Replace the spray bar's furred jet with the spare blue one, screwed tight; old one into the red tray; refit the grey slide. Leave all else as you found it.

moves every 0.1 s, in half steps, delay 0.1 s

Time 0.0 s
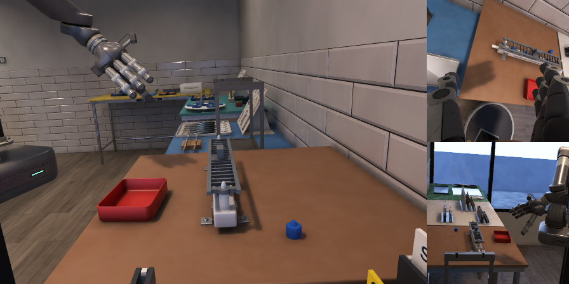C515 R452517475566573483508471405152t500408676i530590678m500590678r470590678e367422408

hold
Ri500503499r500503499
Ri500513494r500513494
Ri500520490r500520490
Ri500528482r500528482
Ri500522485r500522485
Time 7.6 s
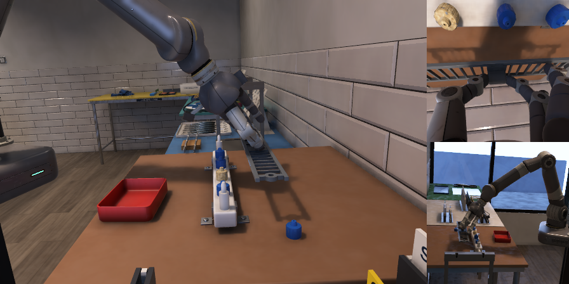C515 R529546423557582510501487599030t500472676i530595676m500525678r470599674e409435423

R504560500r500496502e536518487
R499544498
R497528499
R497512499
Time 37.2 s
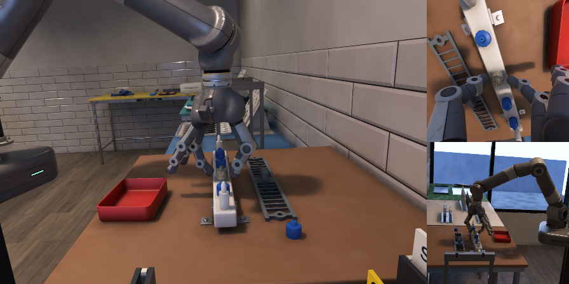C515 R506555407500600500406500535036t500469676i530607671m500529678r470607670e419443430

R500500500t500505499i500518486m500496500r500518487
Rt500506499
Rt500506500m500496500
Rt500505500m500496500
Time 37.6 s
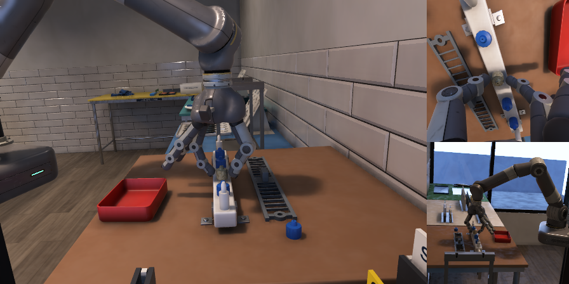C515 R506555407500600500406500534028t500474676i530623658m500525678r470623658e419443430

Rt500504500m500496500
Rt500500501m500496500
Rt500499500m500496500
Rt500506498i500499501m500492497r500499501
Rt500519492i500494505m500475489r500496503
R500500500t500529487i500493506m500461479r500492506
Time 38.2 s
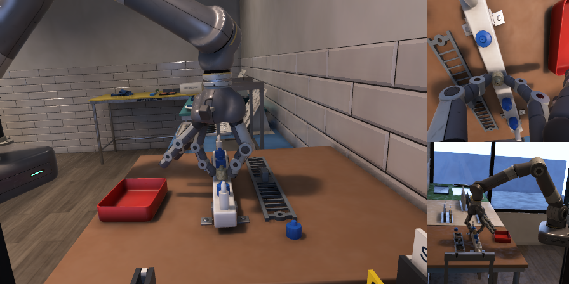C515 R505555407500600500406500534023t500475676i530625657m500521678r470625657e419443430

Rt500530485i500492506m500458476r500493506
Rt500530486i500492506r500492506
Ri500492506r500492506
Ri500495504r500495503
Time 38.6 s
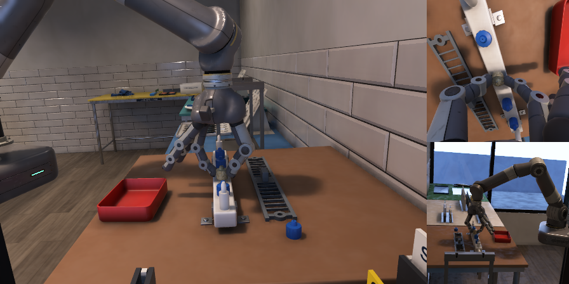C515 R506555407500600500406500534019t500478675i530615665m500520677r470615665e420443430

Ri500493504r500493504
Ri500495503
hold
hold
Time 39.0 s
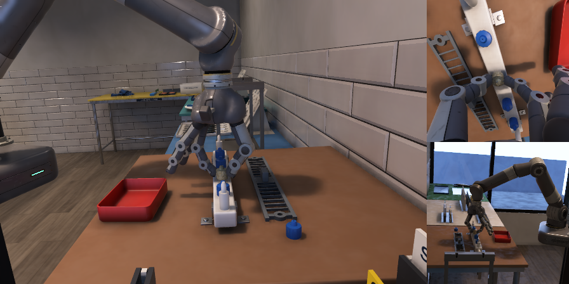C515 R506555407500600500406500534019t500478675i530607670m500520677r470607669e420443430

hold
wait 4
R498498501500456500500
R498498501500410500500
R498498501500394500500
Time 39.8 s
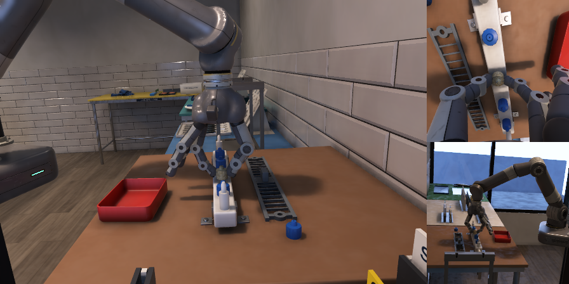C515 R506555407500600500400500502019t500478675i530607670m500520677r470607670e419442427

R498496501500394500500
R500496500500394500500
R500496500502394499500
R500496500502394499500
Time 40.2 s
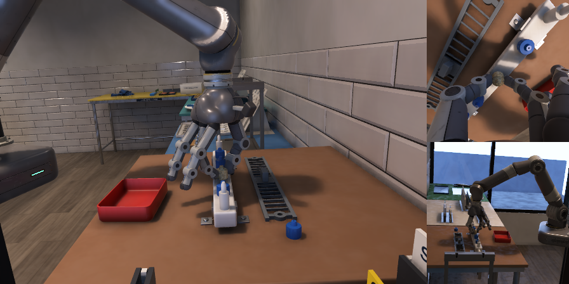C515 R505555407499600500430500429019t500479675i530607670m500520677r470607670e419440420

R500496500502396499500
R500496500502396499500
R500496500502396499500
R500496500500394500500
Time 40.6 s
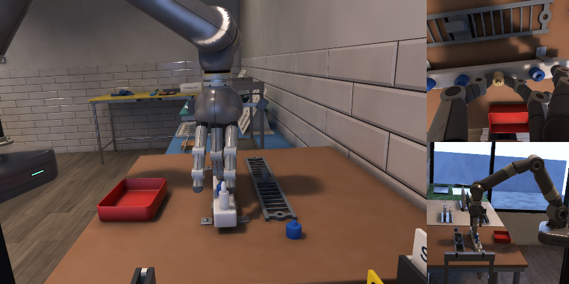C515 R505555407499600500503500400019t500479675i530607670m500520677r470607670e419439413

R500496500500394500500
R500496500502396499500
R501496502502396499500
R501496502502396499500
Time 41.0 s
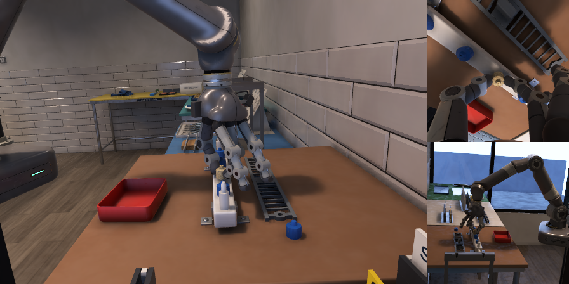C515 R505555406500600500575500434019t500479675i530607670m500520677r470607670e419438408

R501494502502396499500
R501494502500396500500
R501494502500394500500
R501494502501394502500
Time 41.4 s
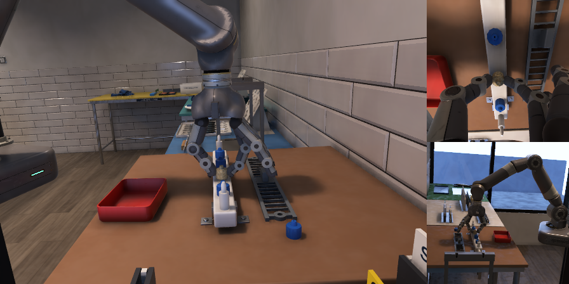C515 R505554406500600500600500509019t500478675i530607670m500520677r470607670e418438402

R501494502501396502500
R502494504500396500500
R499494503502396499500
R499494503500394500500
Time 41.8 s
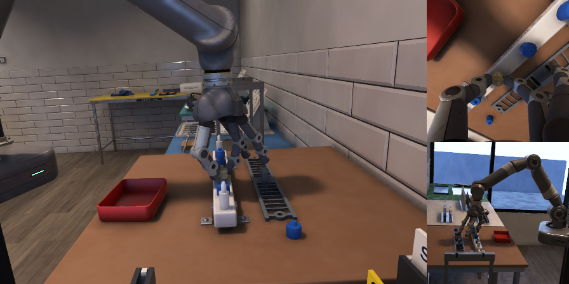C515 R506554406500600500563500578019t500478675i530607670m500520677r470607670e419438397

R499494503500396500500
R499494503500396500500
R499494503500396500500
R499494503500396500500
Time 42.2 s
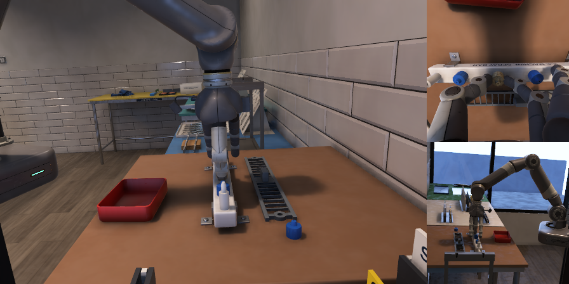C515 R506554406500600500487500599019t500478675i530607670m500520677r470607670e419439392

R499494503500394500500
R499494503500394500500
R499492503500396500500
R498492501500396500500
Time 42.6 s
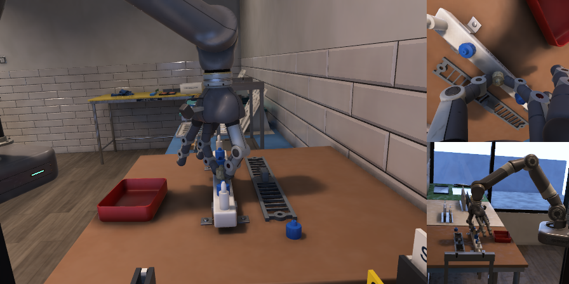C515 R506554406500600500425500567019t500478675i530607670m500520677r470607670e419440388

R498492501500402500500
R497500499500440500500
hold
R500502500500498500500
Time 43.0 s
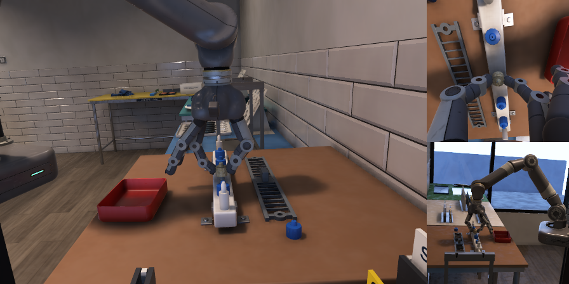C515 R506553407500600500401500516018t500479675i530607670m500520677r470607670e419441383

R500500500
hold
R500496500
R500482500e495500493
R497468499e489498485
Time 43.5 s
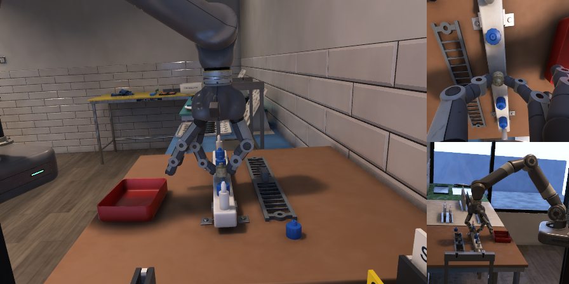C515 R506553407500600500401500516018t500479675i530607670m500520677r470607670e419441383

R488464496e480490484
R477466497500504500500e472484490
R462478496503512497500
R450490495506522493500
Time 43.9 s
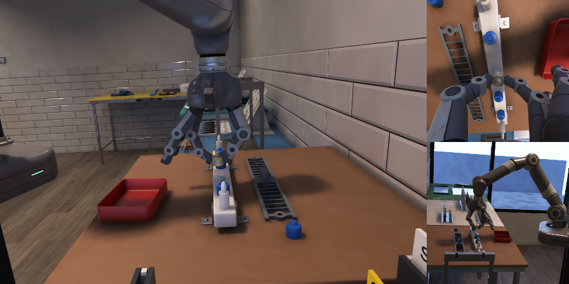C515 R502545406501600501402501518018t500479675i530607670m500520677r470607670e412437380

R445500493507530491500
R448504494507532491500
R449506493510532492500
R449506493510530492500
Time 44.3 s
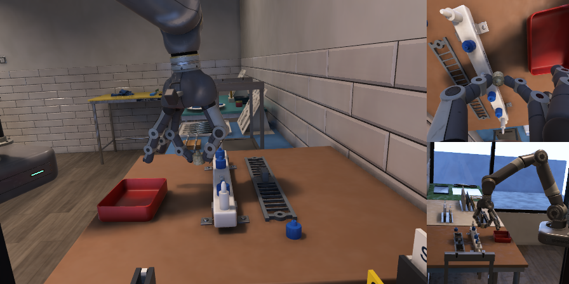C515 R492545405508600504407506537018t500479675i530607670m500520677r470607670e401431383

R449506493510530492500
R449508493512532493500
R449508493512532493500
R449506493512530493500
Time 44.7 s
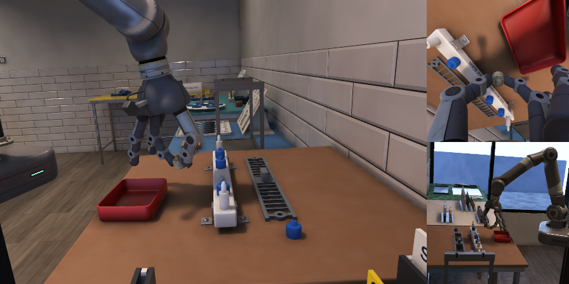C515 R480547403517598510421508561018t500479675i530607670m500520677r470607670e384425393

R449506493513530495500
R449508493515530494500
R449508493515530494500
R449508493515530494500
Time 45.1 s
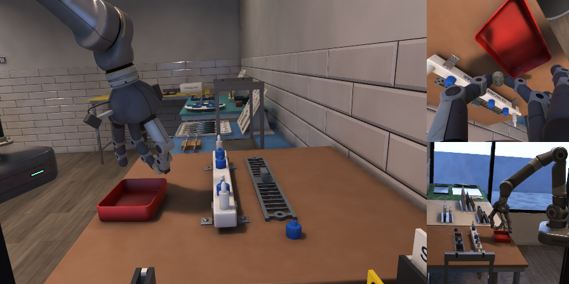C515 R469549402525596514439505579018t500479675i530607670m500520677r470607670e372422407

R452510494513526495500
R454512493512520497500
R468514496506510500500e483500507
R484514498e496498486
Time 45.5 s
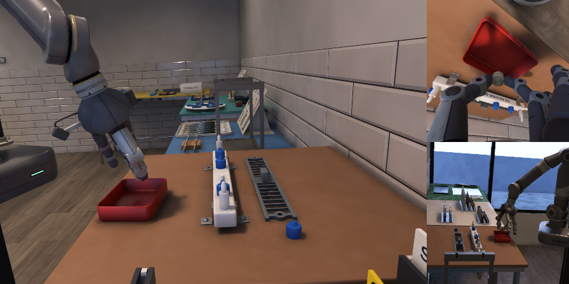C515 R459551401532593517453499588018t500479675i530607670m500520677r470607670e366423415

R496510500
hold
hold
R500500500
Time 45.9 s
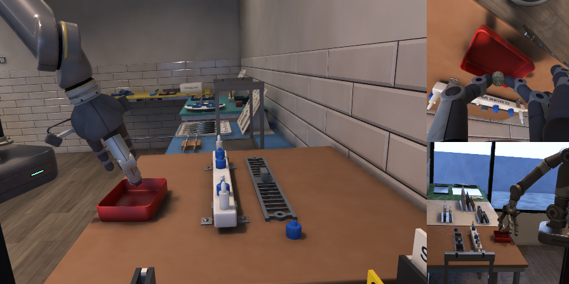C515 R457553401532593518454499589018t500479675i530607670m500520677r470607670e366422413

R500502500
R500516500500502500500
R500530500
R502536499
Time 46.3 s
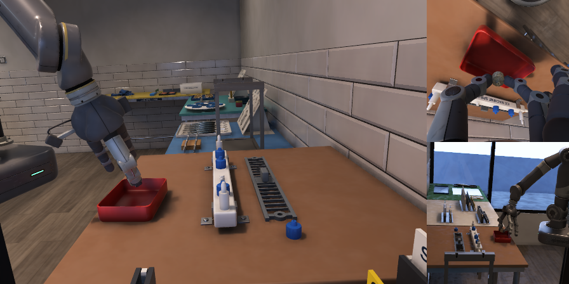C515 R457554401532593517454499589018t500479675i530607670m500520677r470607670e367422411

R500534500
R500530500
R500524500
R502516499
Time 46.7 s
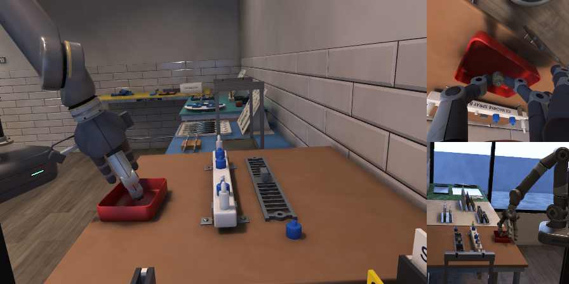C515 R458562401532593518454499589018t500479675i530607670m500520677r470607670e373422404

R500508500
R500502500
hold
hold
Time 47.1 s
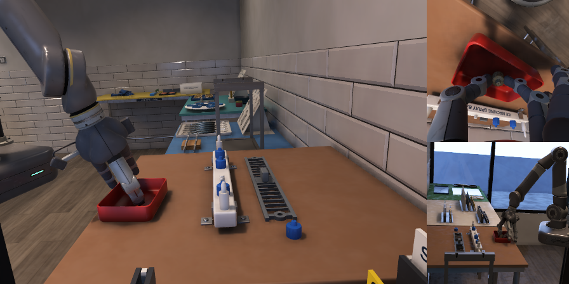C515 R458564401532593517454499589019t500479675i530607670m500520677r470607670e375423401

Rt500515494m500477490
Rt500501500m500499500
Rt500498500m500501500
Rt500497500m500502500
Rt500496500m500502500
R499498498t500491500i500505497m500507500r500505497
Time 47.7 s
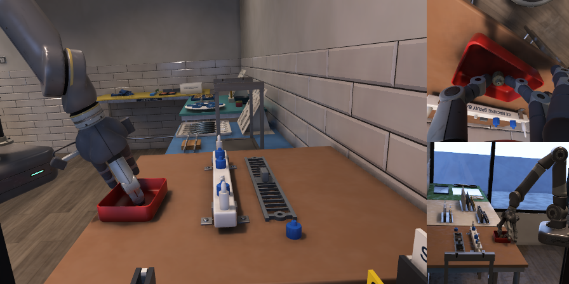C515 R458564401532593517454499589024t500476675i530607670m500523678r470607670e375423401

Rt500489500i500511492m500510500r500511493
R500500500i500513490m500508500r500512492
Ri500512491r500511491
Rr500508494
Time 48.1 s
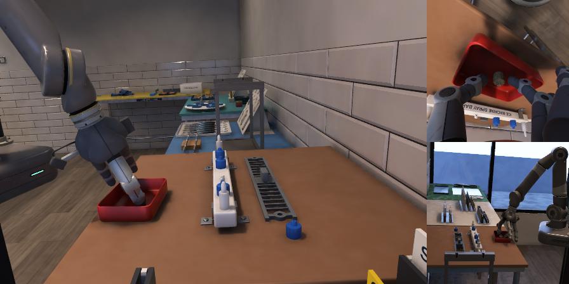C515 R458564400532593517454499589043t500466676i530618662m500532678r470617663e375423401

R500494500i500505496
R498478501r500503497
R498456501r500501499
R498434501
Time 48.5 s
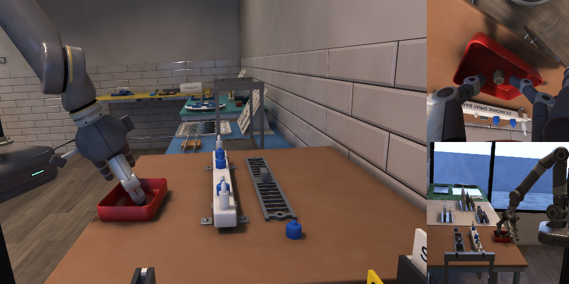C515 R458562400532593517454499589045t500465676i530624658m500533678r470624658e373422404

R504422498501504502500e444502554
R509426496502510506500e458502528
R520438490503514507500e481500501
R536456483504518509500e511498480
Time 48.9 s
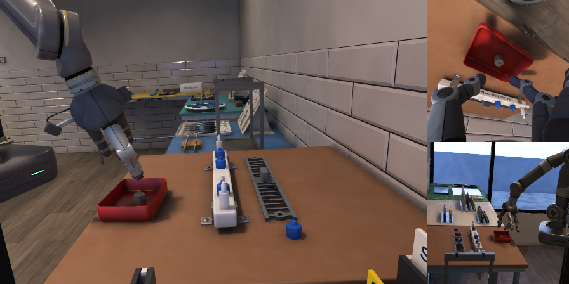C515 R459545400531594517459497591045t500464675i530624657m500533678r470625657e361423414

R555474475505524511500
R572488466504528514500
R584496458504532514500
R591500458504534514500
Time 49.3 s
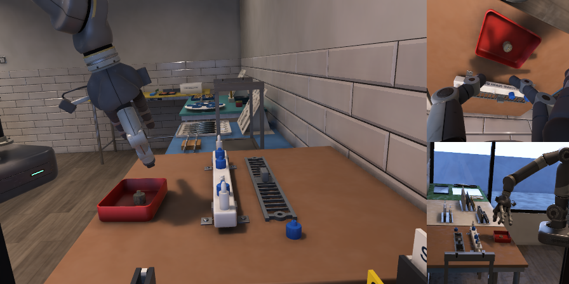C515 R472539394525596514478491597045t500464675i530624657m500533678r470625657e375422402

R591500458502536514500
R591500458501536513500
R593500457500536511500
R593500457500536511500
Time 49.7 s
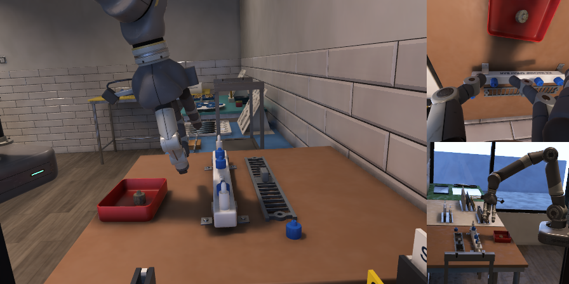C515 R492539384517598510506489599045t500464675i530624657m500533678r470625657e395428386

R591500458498536512500
R591500458498536512500
R591500458498536512500
R591500458498534510500
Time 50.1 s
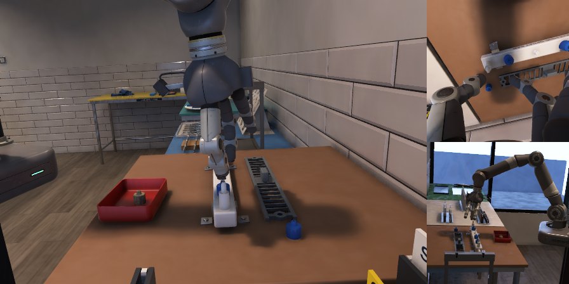C515 R512539374509599506535491593045t500464675i530624657m500533678r470625657e416440379

R585502460495532509500
R573508467494530507500
R558520474496526506500
R542536480497520503500
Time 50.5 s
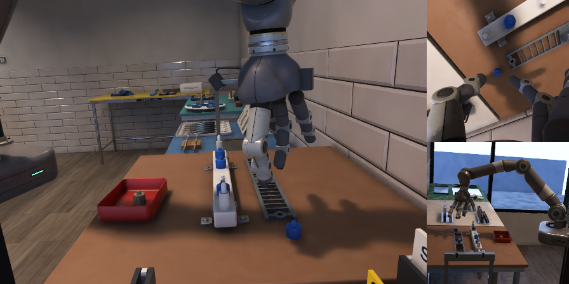C515 R529541366502600502557497582045t500464675i530624657m500533678r470625657e433455378

R528548488497516503500
R513554495498510501500
R504550498498506501500
R500536500
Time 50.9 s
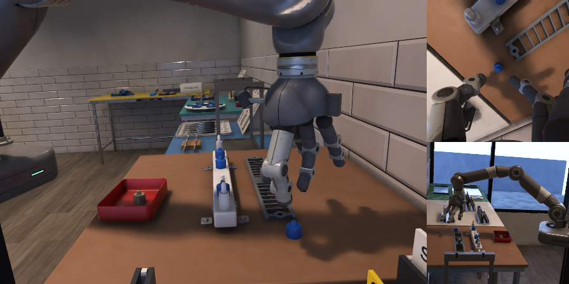C515 R534552363500600500565500576045t500464675i530624657m500533678r470625657e440462378

R499522503
R498508501
hold
hold
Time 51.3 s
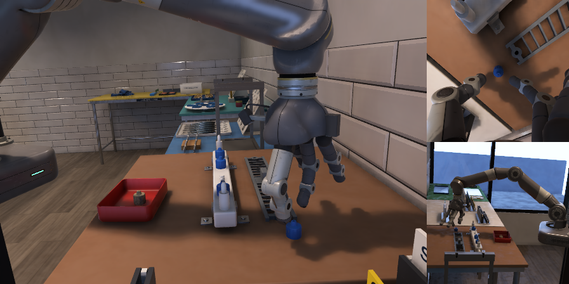C515 R534556363499600500566500575045t500464675i530624657m500533678r470625657e440463378

hold
R501514502t500504500m500496500
R502528504
R502538504t500504500m500496500
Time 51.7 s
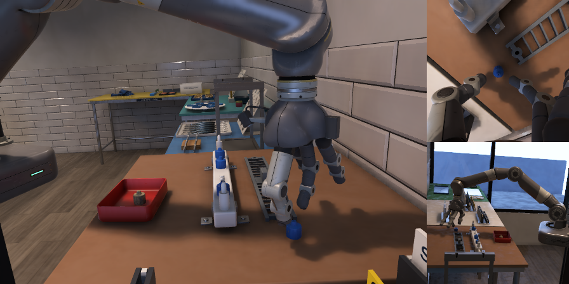C515 R534559364500600500566500575041t500467675i530624657m500531678r470625657e440464377

R501538502501500497500t500504500m500496500
R498530501t500504500m500496500
R499518498t500504500m500496500
R500508500t500504500m500496500
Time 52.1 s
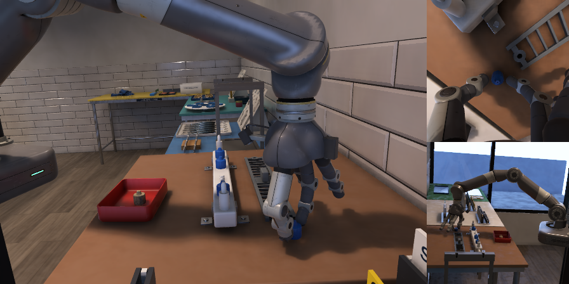C515 R534565364501600500566499575033t500470675i530624657m500527678r470625657e441465377

Rt500504500m500496500
Rt500504500m500496500
Rt500504500m500496500
Rt500504500m500496500
Rt500499500m500499500
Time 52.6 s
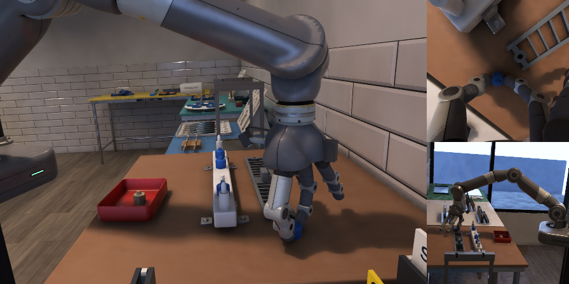C515 R534566364501600500566499575023t500476676i530624657m500522678r470625657e441465376

Rt500510497i500497503m500483494r500497503
Rt500521491i500493506m500467484r500493506
Rt500530486i500493506m500457475r500493506
Ri500492506m500459476r500492506
R500498500t500529486i500492506m500458476r500492506
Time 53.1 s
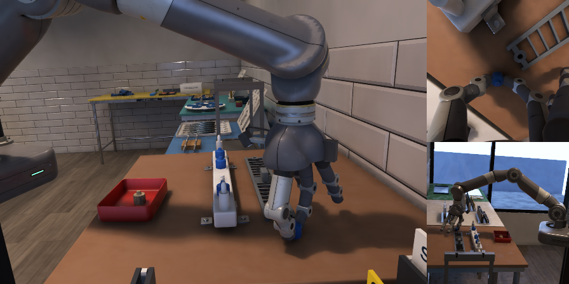C515 R534566364501600500566499575018t500478675i530617663m500519677r470618663e441465376

R500482500i500492506r500492506
R499466503t500528487i500492505r500492505
R493456509502496499500i500492505r500492505
R484456520506488498500i500492505r500492505
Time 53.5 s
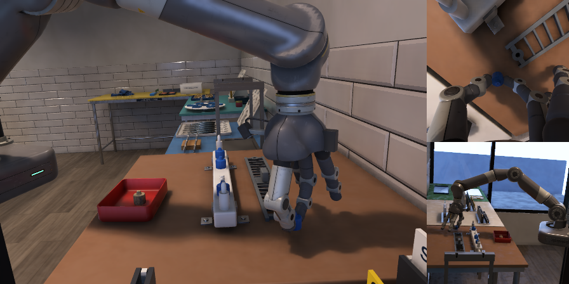C515 R534561364501600501566499576018t500478674i530609669m500519677r470609669e440464377

R473462533518460490500i500492505r500492505
R464472543529432481500i500493504r500493504
R462478548524416479500
R461482553511410480500
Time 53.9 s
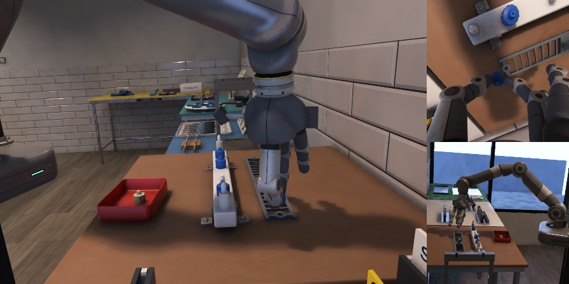C515 R527553374508598518524481595018t500478674i530599675m500519677r470600675e428454370

R462484559499410481500
R461484557489410485500i500498501r500498501
R461484557483410490500
R464484560478410494500
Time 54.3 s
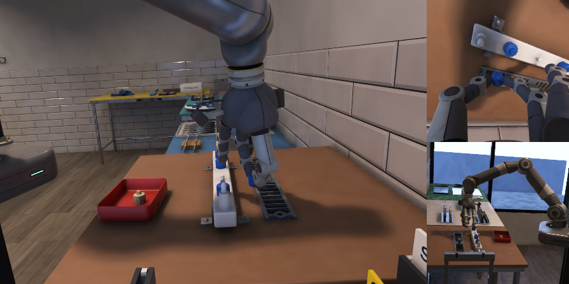C515 R519550385507598518463486592018t500478674i530598675m500519677r470598675e422449369

R464482560477408497500
R464484558477410501500
R463486557481414501500
R464490554488422503500
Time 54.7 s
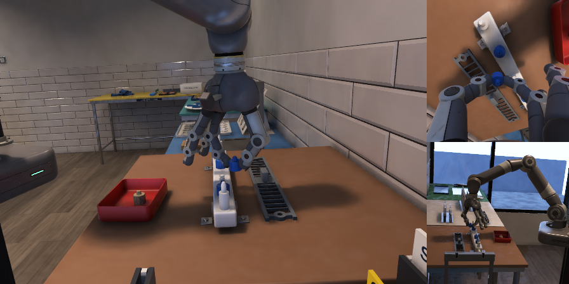C515 R510546400501600502408500540018t500478674i530597676m500519677r470598676e419443377

R472496542494450502500
R480508530498476501500
R490516517
R496518506
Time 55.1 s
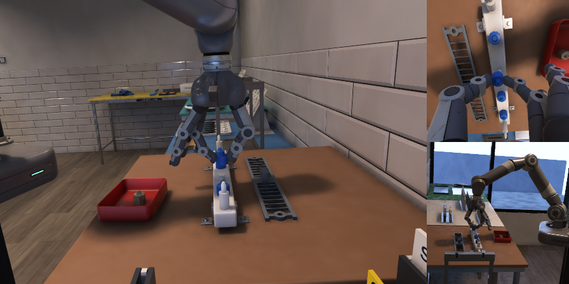C515 R506547407501600499401501516018t500478674i530597676m500519677r470598676e418441379

R498512501
R500504500503500501500
R500500500
hold
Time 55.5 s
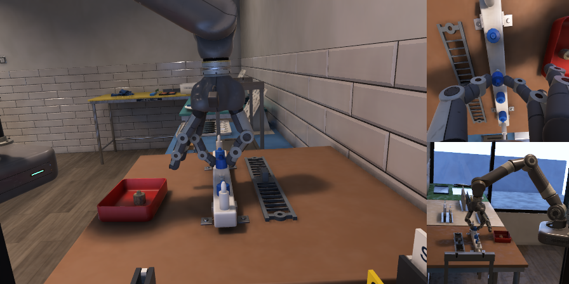C515 R505549407500600501401500516018t500478674i530597676m500519677r470598676e418442379

Ri500508495r500508495
Ri500510494r500509494
hold
hold
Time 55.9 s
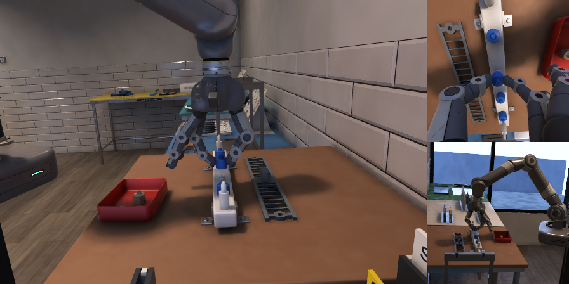C515 R505549407500600501401500516018t500478674i530606671m500519677r470605671e418442378

Rr500502499
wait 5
R499508498498500501500
R498516496
R501518497
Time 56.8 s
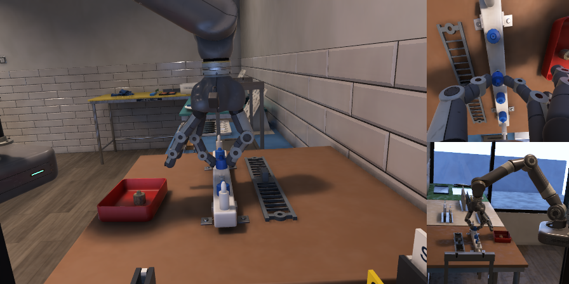C515 R505550407500600500401500516018t500478674i530607670m500519677r470607670e419442378

R501516497
R500514500
R498512501
R500508500
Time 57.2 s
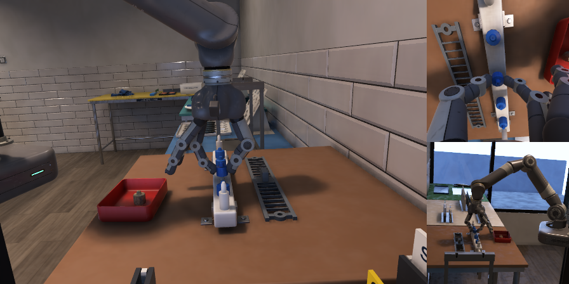C515 R505554406500600500401500516018t500478674i530607670m500519677r470607670e420443378

R500506500
hold
hold
R500502500499522498500
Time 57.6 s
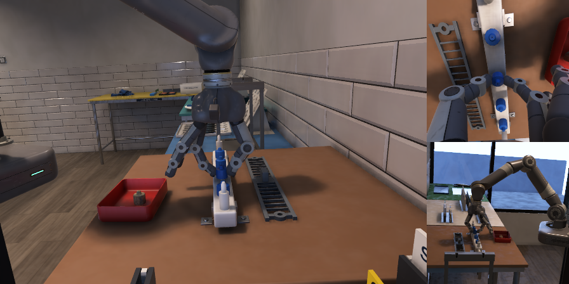C515 R505554406500600500401500516018t500478675i530607670m500519677r470607670e421444378

R500502500499548498500
R500502500500574500500
R500502500500594500500
R499502498499602498500
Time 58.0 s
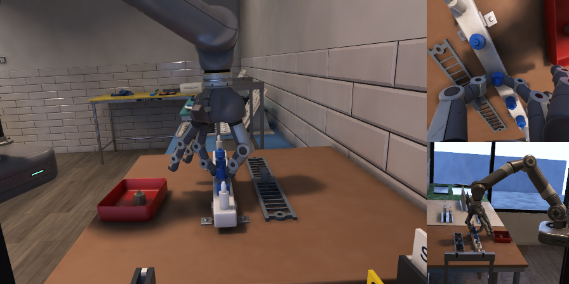C515 R505554406500600500423500563018t500478675i530607670m500519677r470607670e420442382

R499502498499602498500
R499502498500604500500
R499502498500604500500
R499502498500602500500
